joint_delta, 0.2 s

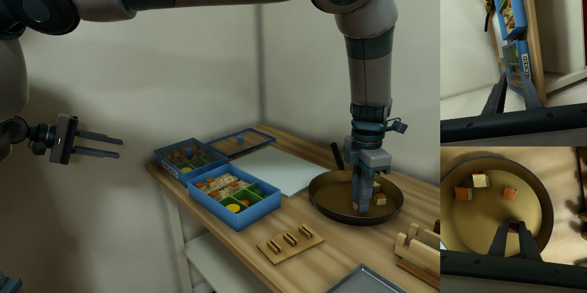R joints 33 93 -91 76 -65 35 51, 246 -798 23, 1 0 -100, -99 -16 -1, 22. L joints -7 9 -42 130 21 -58 74, 375 -139 157, 42 -79 -44, -25 37 -89, 30. Torso joints 867. Base. Camera -441 -532 512, 91 10 -41, 7 -99 -9

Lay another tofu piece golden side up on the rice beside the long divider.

R502506504508493504507499 B500500500
